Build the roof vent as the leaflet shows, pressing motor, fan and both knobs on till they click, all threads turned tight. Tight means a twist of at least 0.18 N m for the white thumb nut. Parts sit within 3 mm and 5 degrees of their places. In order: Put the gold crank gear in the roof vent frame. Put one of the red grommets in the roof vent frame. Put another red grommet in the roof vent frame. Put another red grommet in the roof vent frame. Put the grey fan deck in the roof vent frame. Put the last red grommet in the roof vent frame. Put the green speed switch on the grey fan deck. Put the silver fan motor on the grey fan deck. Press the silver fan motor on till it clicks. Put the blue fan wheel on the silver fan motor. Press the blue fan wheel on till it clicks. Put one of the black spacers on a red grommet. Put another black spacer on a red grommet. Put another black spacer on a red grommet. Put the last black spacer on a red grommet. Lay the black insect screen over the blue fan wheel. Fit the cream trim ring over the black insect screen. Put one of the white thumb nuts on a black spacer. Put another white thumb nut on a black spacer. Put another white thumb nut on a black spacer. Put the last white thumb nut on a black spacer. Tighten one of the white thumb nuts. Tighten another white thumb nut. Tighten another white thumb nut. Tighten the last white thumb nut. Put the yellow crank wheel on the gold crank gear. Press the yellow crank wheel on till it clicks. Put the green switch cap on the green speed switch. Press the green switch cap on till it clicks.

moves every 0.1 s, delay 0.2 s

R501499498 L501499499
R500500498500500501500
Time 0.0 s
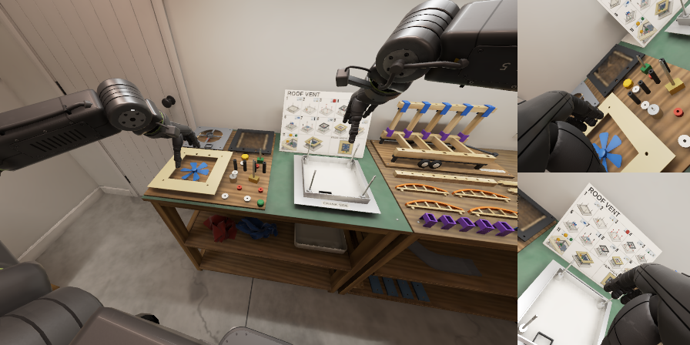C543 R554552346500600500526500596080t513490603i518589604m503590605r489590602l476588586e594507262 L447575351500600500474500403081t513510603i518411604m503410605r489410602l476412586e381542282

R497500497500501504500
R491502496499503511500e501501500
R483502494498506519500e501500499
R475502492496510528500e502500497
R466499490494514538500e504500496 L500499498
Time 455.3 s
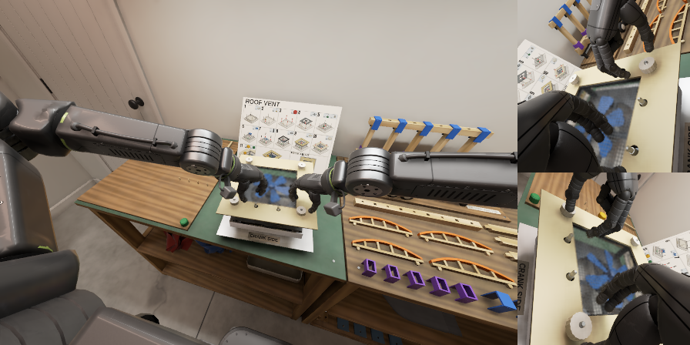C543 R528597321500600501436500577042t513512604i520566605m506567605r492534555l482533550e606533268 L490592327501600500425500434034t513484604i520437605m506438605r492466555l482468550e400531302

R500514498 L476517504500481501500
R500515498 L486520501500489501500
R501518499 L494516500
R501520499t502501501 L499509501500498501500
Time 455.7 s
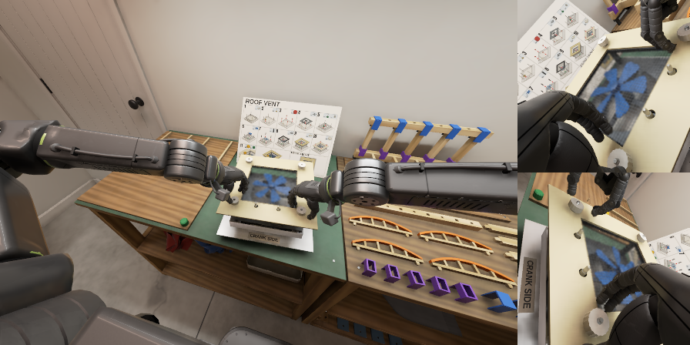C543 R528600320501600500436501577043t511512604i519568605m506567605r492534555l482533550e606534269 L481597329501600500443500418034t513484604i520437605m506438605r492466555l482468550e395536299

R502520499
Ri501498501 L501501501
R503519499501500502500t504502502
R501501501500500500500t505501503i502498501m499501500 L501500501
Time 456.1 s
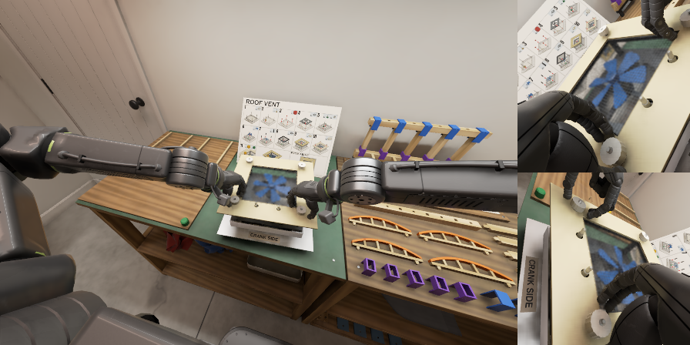C542 R527600321502600499436502577043t510511603i519568605m506567605r492534555l482533550e606534271 L481599330500600500444500417034t513484604i520437605m506438605r492466555l482468550e395537300

Rt506501503i502498500
Rt506500502
hold
Rt504501500
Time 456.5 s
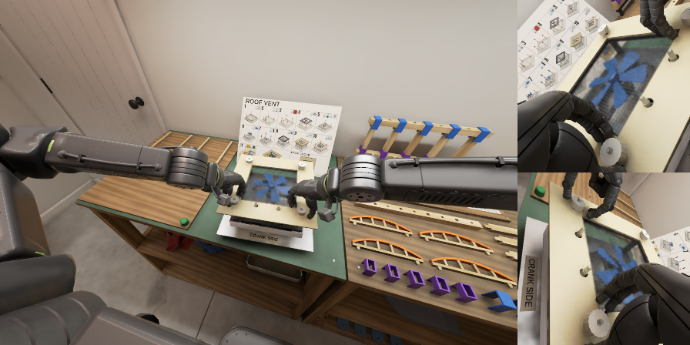C543 R527599320503600497436504577044t512511605i521566606m505567605r492534555l482533550e605533270 L481599330500600499444499417034t513484604i520437605m506438605r492466555l482468550e395537299

R500501498
Rt504501500
R501500499
R501499499t502501500i500497500m500498500
Rt499504499i499496500m500495500
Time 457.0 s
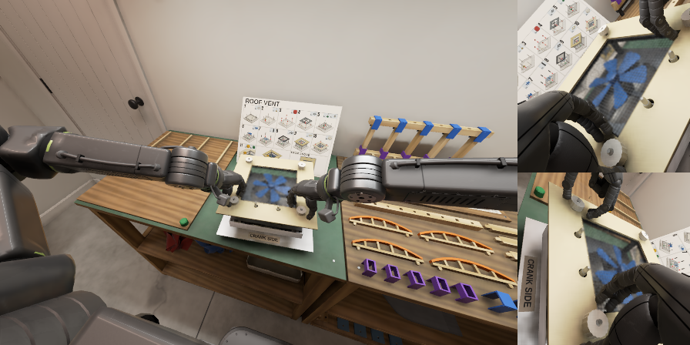C543 R527599320503600498436503577043t514511605i521567606m505567605r492534555l482533550e605533269 L481599329500600499444500417034t513484604i520437605m506438605r492466555l482468550e394537299

Ri499499500
R500499499t498501499i499498500m501500500
Rt499505499i500496499m500498499r500500499
Rt500511498i500493499m500495498r500500497l500500498
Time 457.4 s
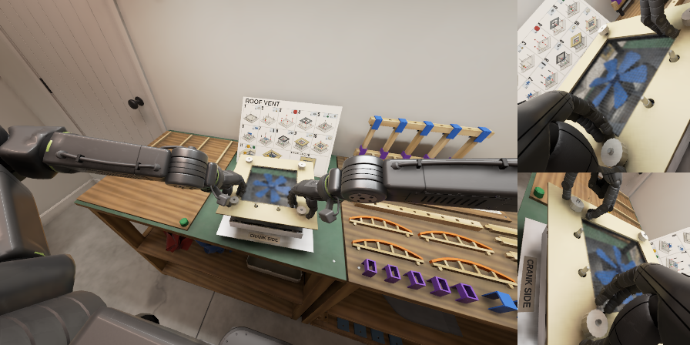C543 R527599320502600499436502577038t513515604i520565606m505565606r492534555l482533550e605533269 L481599329500600499444499417034t513484604i520437605m506438605r492466555l482468550e394537299

Rt501514497i500492498m500494498l501500498
Rt500508498i500494499m500496499
Rt500496501i500502501m500502502r500500502l500500501
R499501500r500499502
R499503500t500494502i500504501m500503501r500500502
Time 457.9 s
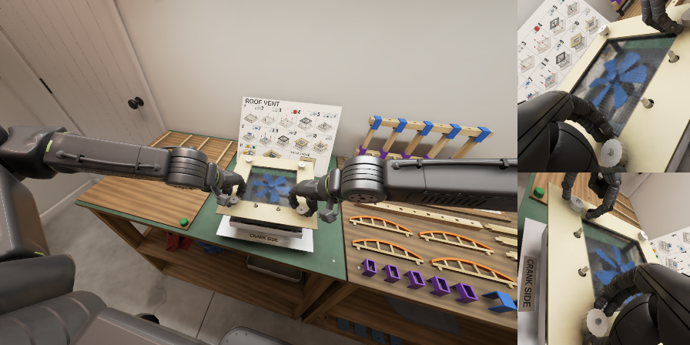C543 R527599320502600499436502577026t513520603i520558604m505559604r492534552l483533548e605533269 L481599329500600499444500417034t513484604i520437605m506438605r492466555l482468550e394537299

R500505499t500498501r500500502l500500501
R501507499
R501508499t500501499i501503500
R501510499i501504500
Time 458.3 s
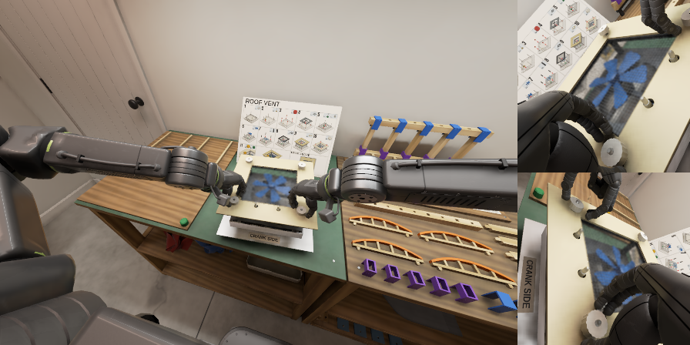C543 R527599320502600499436502577034t513515605i519560605m505562605r492534555l482533549e605533269 L481599329500600499444500417034t513484604i520437605m506438605r492466555l482468550e395537299

Rt500501499
Rt500502500i501504501m500501501
hold
Ri501505502
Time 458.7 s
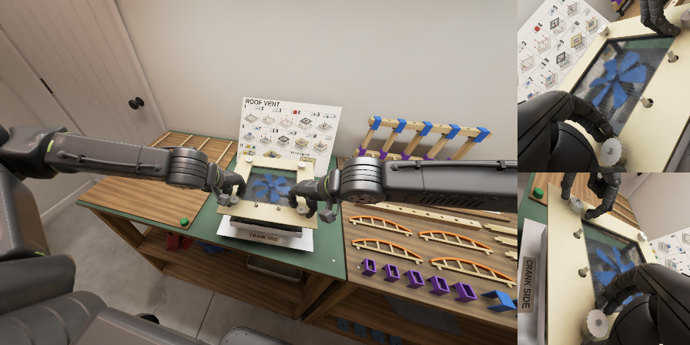C543 R527599321502600500436501577034t513514604i520561605m505562605r492534556l482533550e605534270 L481599330500600500444500417034t513484604i520437605m506438605r492466555l482468550e395537300

Rt500503500
Ri501506502
Rt500504500m500502502 Lt500499500i500501500m500501500
R501510499i501507502 L500500499t500496500i500504500m500504500
R501511499 L500500498
R501512499i502508501 Lt500496500i500504500m500504500
L500500498500501500500t500497500i500504500m500504500
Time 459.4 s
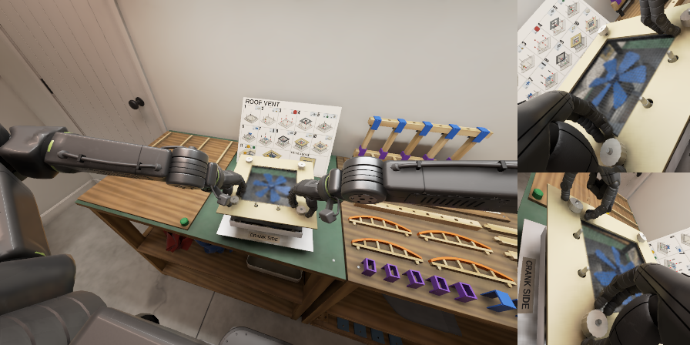C542 R527599321501600500436501577032t513516604i520560605m505562605r492534556l482533550e606534270 L481599330500600500444500417032t513483604i520438605m506439605r492466555l482468550e395537300

R501513499i502509501m500503501 L500500499500502500500t500497500i500504500m500504500
R501514499i502509501 Lt500497500i500504500m500504500
Ri502510501 L500500501500502500500t500496500i500504500m500504500
Rt500501500 L500500501500502500500t500501500i500504500m500499500
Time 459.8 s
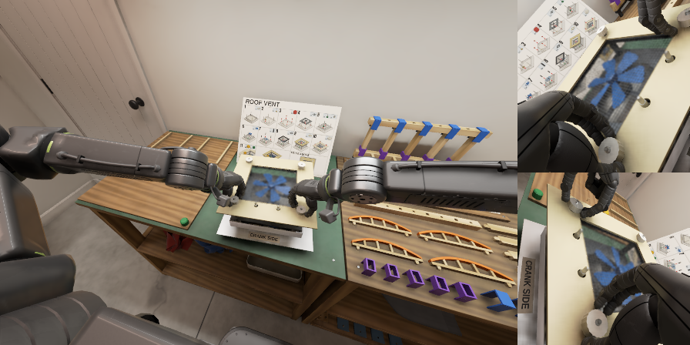C542 R527599321501600500436500577032t513517604i520561605m505562605r492534556l482533550e606534270 L481599329500600500443500418022t512479604i520444605m506444605r492466555l482468550e394538300

L500500501500503500500t501492498i499503499m499503499l501499499e497506499
Rt499500500i502510501 Lt502481494i499508497m499508496r500500498l501499498e496508499
L500500501500502500500t503476492i498510496m499511496
Rt499499500i502511501 L500500501500503500500m500509496r500500498l501500498
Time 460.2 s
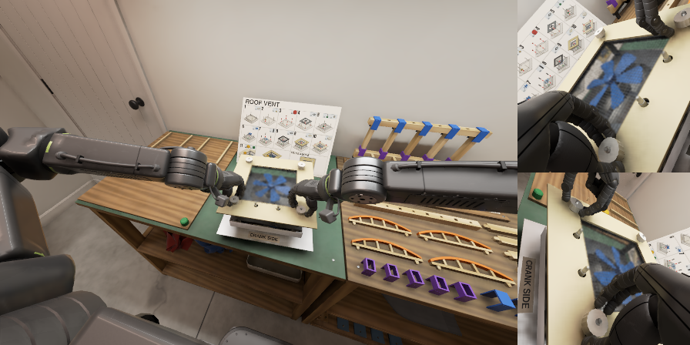C542 R527599321501600500436500577032t513517604i520561605m505563605r492534556l482533550e606534270 L481599329500600500441500419020t513478604i520446605m505446605r492466555l482467550e394539300

L501500501500513500500t502478492i498511496m500509496r500500498l500500498
L501500500500525500500t502477492i499512496m500509496r500500498
Ri502512502 L501500500500526499500m500510496r500500498l500500498
Rt499499501 L501500500500519499500t501475490i499514495r500500498
